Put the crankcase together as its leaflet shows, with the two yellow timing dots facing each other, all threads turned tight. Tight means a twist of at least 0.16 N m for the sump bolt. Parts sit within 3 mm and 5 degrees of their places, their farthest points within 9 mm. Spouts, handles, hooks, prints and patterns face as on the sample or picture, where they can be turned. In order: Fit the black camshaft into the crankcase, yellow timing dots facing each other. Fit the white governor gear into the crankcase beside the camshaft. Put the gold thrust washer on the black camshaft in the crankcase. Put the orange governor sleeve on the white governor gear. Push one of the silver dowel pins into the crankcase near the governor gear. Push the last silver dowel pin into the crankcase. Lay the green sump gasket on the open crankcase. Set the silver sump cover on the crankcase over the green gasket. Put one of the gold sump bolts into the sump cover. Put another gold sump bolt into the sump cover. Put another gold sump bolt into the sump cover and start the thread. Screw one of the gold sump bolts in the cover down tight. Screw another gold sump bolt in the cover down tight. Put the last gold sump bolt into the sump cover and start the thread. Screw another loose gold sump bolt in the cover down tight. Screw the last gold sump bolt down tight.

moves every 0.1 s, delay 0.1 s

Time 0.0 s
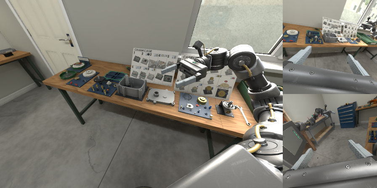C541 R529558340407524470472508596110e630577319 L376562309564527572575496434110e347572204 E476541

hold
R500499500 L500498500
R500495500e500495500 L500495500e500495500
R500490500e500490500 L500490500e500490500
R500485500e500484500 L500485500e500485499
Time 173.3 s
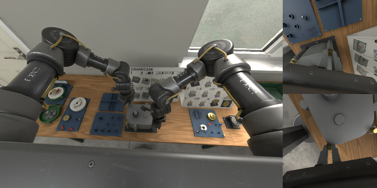C556 R523662302500600500541500591012e569561328 L480662336502600499570500572012e431554335 E503556

R500500499500557500500 L500500500502557499500
R500500499500558500500 L500500500501557499500e499503500
R500500499500555500500 L500500500501555499500
R500500499500542500500 L500500500501542499500e500499500
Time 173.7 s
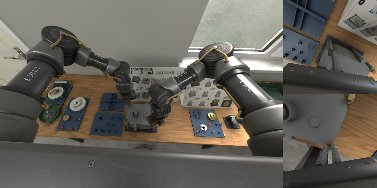C556 R523662302500600501591500541012e570564328 L480662336501600499600499508012e431554335 E503556

R500500499500528500500 L500500500501528499500
R500500499500520500500 L500500500501520499500
R500500499500519500500 L500500500501519499500e498503500
R500500499500519501500 L500500500501519499500e497506500
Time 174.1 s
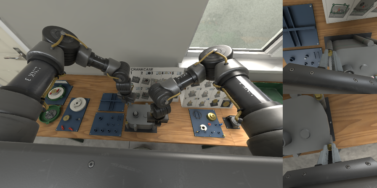C556 R524663302500600500600500495012e571566327 L480663336502600499592498461012e431554335 E503556

R500500499500519501500 L500500500501519499500
R500500499500518500500e500500500 L500500500501519500500
R500500499500518500500 L500500500501518500500
R500500499500519500500 L500500500501518500500
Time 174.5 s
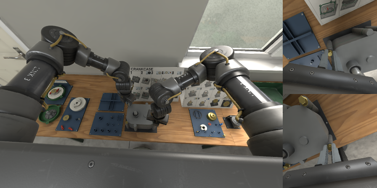C556 R524662302500600501594500465012e571566327 L480662336502600499576498435012e431554335 E503556

R500500499500519500500 L500500500500519500500e498505500
R500500499500518500500 L500500500500519499500e493507499
R500500499500521500500 L500500500501521499500
R500500499500534500500 L500500500501534499500
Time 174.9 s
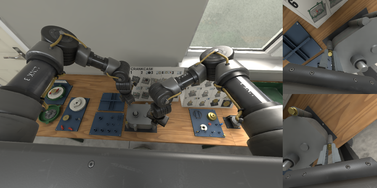C556 R523662302500600500583500444012e571567327 L480662336502600499558498419012e430555335 E503556

R500500499500545501500e502504500 L500500500501545500500e500501500
R500500499500540501500 L500500500501540500500
R500500499500528500500 L500500500501528499500
R500500499500521500500 L500500500501521500500
